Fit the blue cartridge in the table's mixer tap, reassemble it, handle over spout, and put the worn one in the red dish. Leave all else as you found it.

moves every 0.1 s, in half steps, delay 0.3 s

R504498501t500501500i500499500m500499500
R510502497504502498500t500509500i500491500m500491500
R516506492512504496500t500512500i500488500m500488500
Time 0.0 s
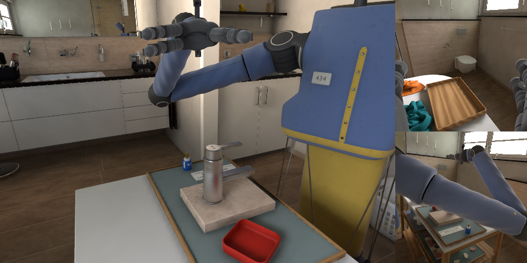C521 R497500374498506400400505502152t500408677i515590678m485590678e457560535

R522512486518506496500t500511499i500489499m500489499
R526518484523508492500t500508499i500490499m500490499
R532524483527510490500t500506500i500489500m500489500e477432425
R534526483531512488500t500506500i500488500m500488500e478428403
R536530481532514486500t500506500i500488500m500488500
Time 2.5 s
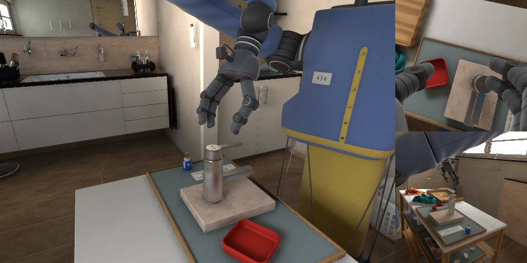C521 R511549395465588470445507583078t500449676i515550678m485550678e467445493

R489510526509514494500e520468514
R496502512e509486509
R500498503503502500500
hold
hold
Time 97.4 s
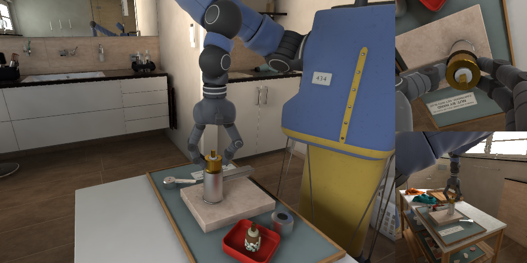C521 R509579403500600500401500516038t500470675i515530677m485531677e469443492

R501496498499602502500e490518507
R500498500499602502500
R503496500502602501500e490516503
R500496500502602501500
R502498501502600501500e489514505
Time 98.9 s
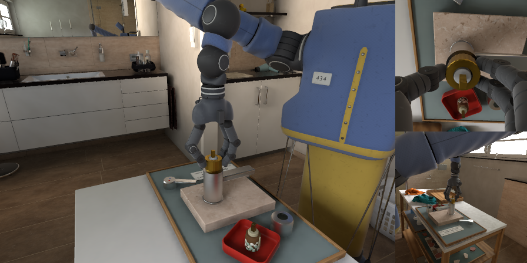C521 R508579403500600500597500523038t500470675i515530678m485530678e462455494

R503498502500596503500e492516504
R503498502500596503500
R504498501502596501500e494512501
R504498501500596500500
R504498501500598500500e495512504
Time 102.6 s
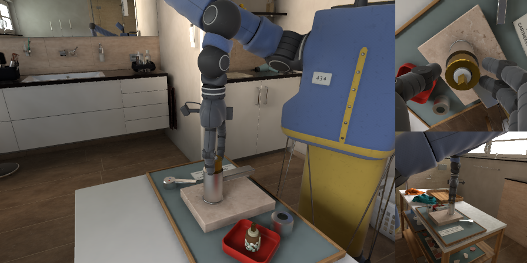C521 R508579403500600500503500600057t500459677i515539678m485539678e465449493

R504496501500400500500e508486499
R503496502498400499500
R503496502498398499500e508488503
R503498502500398500500
R504498501500400500500
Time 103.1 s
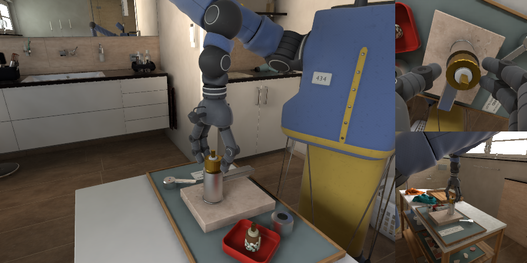C521 R509579403500600500422500563057t500459677i515539678m485539678e468445492

R503498502500402500500e506488502
R502498504500408500500
R503496502500444500500
R504498501500480500500
R503498500
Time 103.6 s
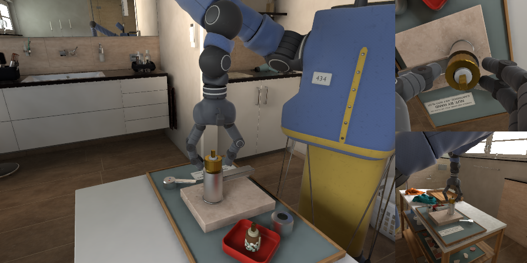C521 R509579404500600500402500478057t500459677i515539678m485539678e470441492

R503498500500500500500
hold
Rt500504500i500496500m500496500
Rt500512500i500488500m500488500
R503498500500502500500t500512500i500488500m500488500
Rt500504499i500497499m500497499
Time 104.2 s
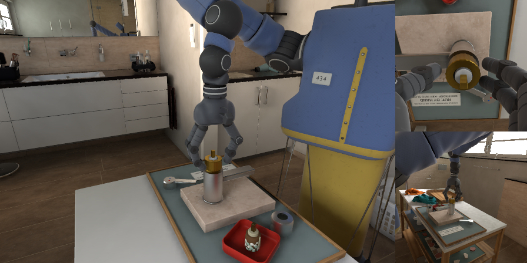C521 R509579404500600500405500469056t500460677i515539678m485539678e470441492

Rt500511496i500492497m500491497
Rt500524491i500482494m500482494
R503496500500508500500t500531487i500476492m500475492
R503496500500542500500e495506504
R503496500500578500500t500532487i500474492m500474492
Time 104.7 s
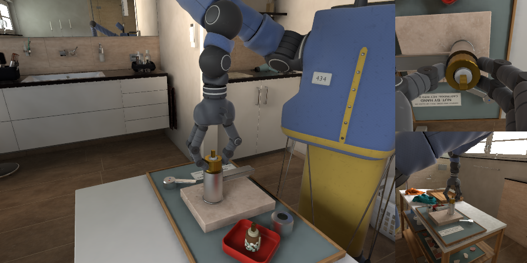C521 R509579404500600500405500470039t500469676i515531677m485531677e470441492

R502496497500596500500
R502496497502600501500e488518504
R501496498502600501500
R501496498502600501500e489516505
R501496498499600502500
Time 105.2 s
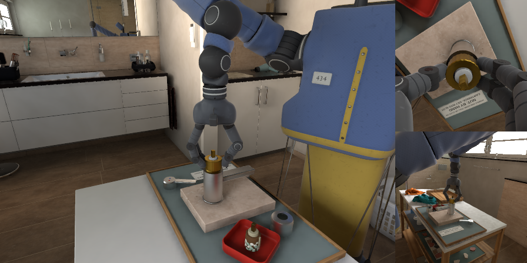C521 R509579403500600500406500534038t500470676i515530677m485531677e468444492

R501496498499600502500e491516506
R500496500500600500500
R500496500502600501500e489516505
R500496500502600501500
R502496501500600503500e490514503
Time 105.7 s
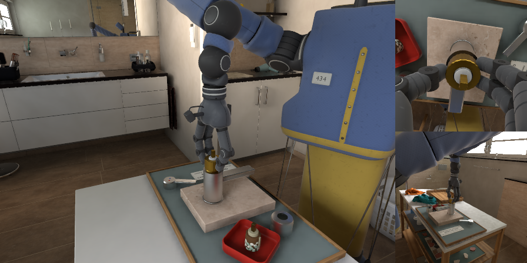C521 R508579403500600500469500595038t500470676i515530678m485531678e466448493

R502496501499600502500
R502498501500602500500e491516506
R502496501502602501500
R502496501502600501500
R502498501502600501500e491516506
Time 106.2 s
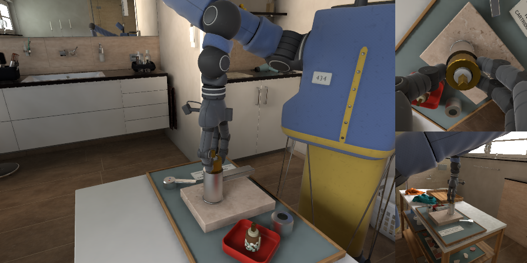C521 R508580403500600499557500582038t500470676i515530678m485531678e464452494

R503498502500600500500
R503498502502600501500e493514503
R503498502502600501500
R503498502502600501500e492514504
R503498502499600502500
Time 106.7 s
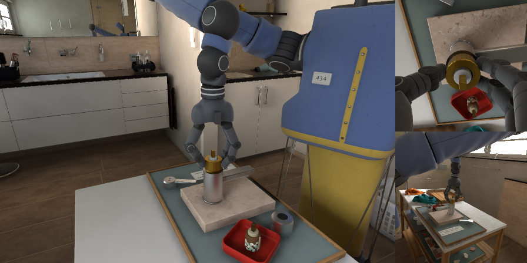C521 R508580403500600500600500505038t500470676i515530678m485531678e462455494

R504498501499600502500e493514507
R504498501502600501500
R504498501502598501500
R504498501500568500500e495512504
R504498501500530500500
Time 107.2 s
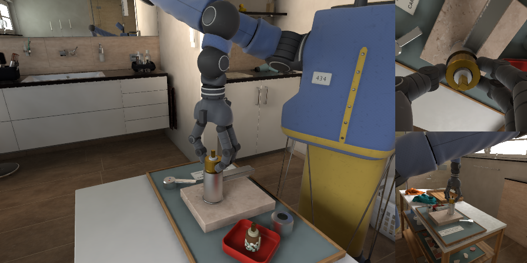C521 R508580404500600500565500424038t500470676i515530678m485531678e461458495

hold
hold
R503496500t500527489i500478493m500478493
Rt500512497i500491498m500490498
Rt500499500i500501500m500501500
R503494500t500498500i500502500m500502500
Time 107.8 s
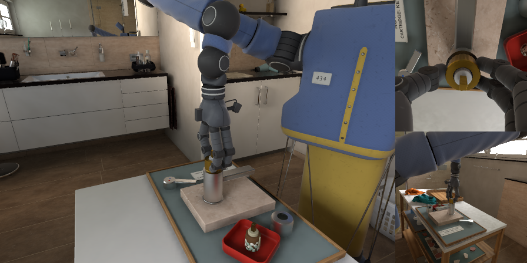C521 R508580404500600500540500409039t500469676i515530678m485531678e460459495

R503496500t500498500i500503500m500503500
R503492500t500497500i500503500m500503500
R503470500500498500500t500490500i500511500m500509500
R506446499500490503500t500481500i500518500m500517500
R517430493500470507500
R534426483501448513500t500490500m500510500e537436472
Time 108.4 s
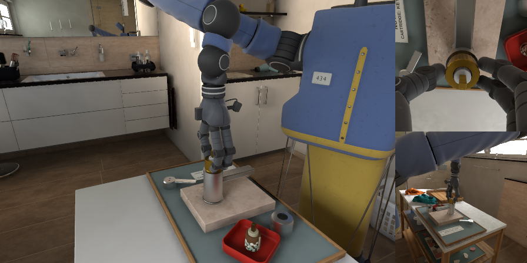C521 R508577404500600500540500408050t500463676i515536678m485536678e461458496

R558444470504428518500e551430431
R577468461508412523500e563432397
R583490459513406524500e572442382
R579498461517404524500e577450378
R574506464520404524500e583460380
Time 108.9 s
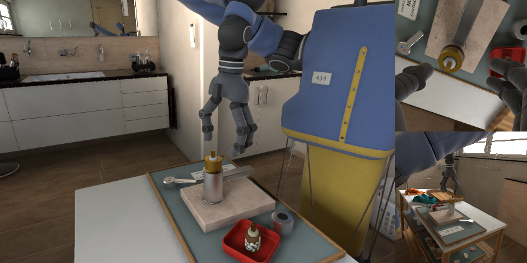C521 R519563399487599499580510440081t500447676i515551678m485551678e472441483

R573512466524406525500e587468378
R569520468527410524500e594476378
R564524469531412525500e599484381
R560532471534414524500e606494381
R557540472537416524500e608506383
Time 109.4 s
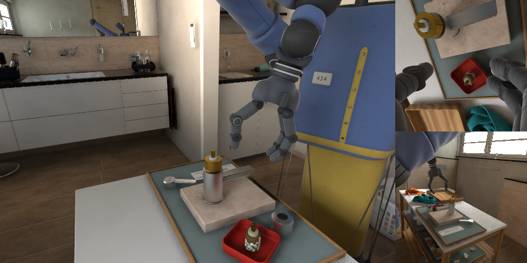C521 R537565389466594499591533524081t500447676i515551678m485551678e496430450

R552550475541418524500e609520384
R547560479544422524500e610534387
R539574483544426524500e607550390
R532586486547428524500e609564391
R521586491539444521500e601558410
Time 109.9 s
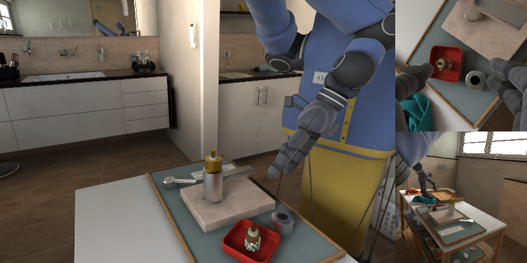C521 R551578382447585498538526589081t500447676i515551678m485551678e525432419

R512570496525466513500e564554437
R504542501511484505500e516544467
R500516503
hold
hold
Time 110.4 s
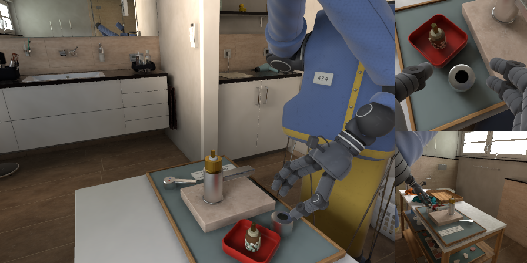C521 R555597379436576497494500600081t500447676i515551678m485551678e546447398

R503498502500500500500
hold
hold
R500500503
hold
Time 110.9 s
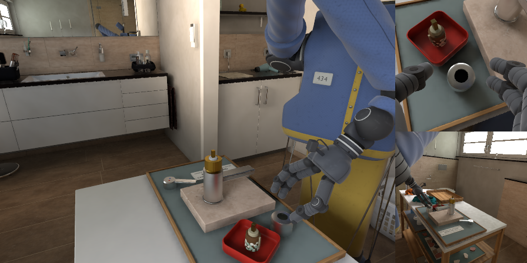C521 R555597380436577496494500600081t500447676i515551678m485551678e545447398

hold
R502502501t500501500i500499500m500499500
R501520498t500505500i500495500m500495500
R501540498
R501548498t500505500i500495500m500495500
R500544500t500505500i500495500m500495500e485556477
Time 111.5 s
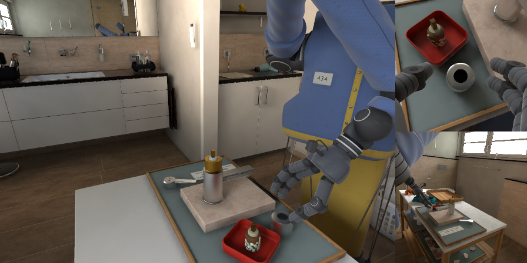C521 R555598380436577496494500600081t500447676i515551678m485551678e545448398

R502536501t500505500i500495500m500495500e481552482
R502528501t500505500i500495500m500495500
R502514501t500505500i500495500m500495500
Rt500505500i500495500m500495500
Rt500505500i500495500m500495500
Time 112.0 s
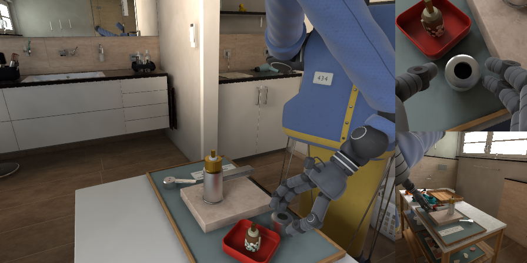C521 R555610380436577496494500600065t500456676i515543678m485543678e544461392

R502498501t500505500i500495500m500495500
Rt500505500i500495500m500495500
Rt500500501i500499500m500495500
Rt500501500i500499500m500499500
Rt500514497i500490498m500491498
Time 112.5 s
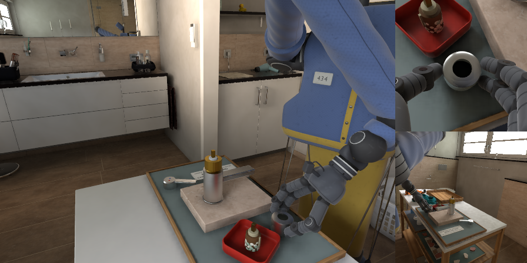C521 R555611380436577496494500600051t500462677i515537678m485536678e544461391

Rt500527491i500480495m500482495
Rt500535486i500473491m500474491
R502494501t500533487
R502470501t500533487i500471491m500473491e505468513
R502442501e510438527
